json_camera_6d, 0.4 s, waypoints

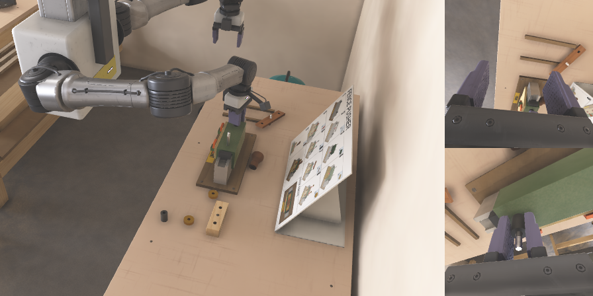R 46 -94 1478, -6 78 63, -49 53 -70, 19. L 18 -382 1642, -6 77 63, 97 20 -15, 75. Base. Camera 989, 6 -77 -63
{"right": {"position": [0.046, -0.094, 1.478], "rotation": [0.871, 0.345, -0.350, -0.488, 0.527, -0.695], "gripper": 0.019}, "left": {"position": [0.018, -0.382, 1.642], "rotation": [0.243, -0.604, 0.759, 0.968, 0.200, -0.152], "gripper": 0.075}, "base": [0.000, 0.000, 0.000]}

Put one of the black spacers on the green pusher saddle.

{"right": {"position": [0.046, -0.093, 1.480], "rotation": [0.871, 0.345, -0.350, -0.489, 0.528, -0.695], "gripper": 0.030}, "left": {"position": [0.018, -0.382, 1.642], "rotation": [0.243, -0.604, 0.759, 0.968, 0.200, -0.152], "gripper": 0.075}, "base": [0.000, 0.000, 0.000]}
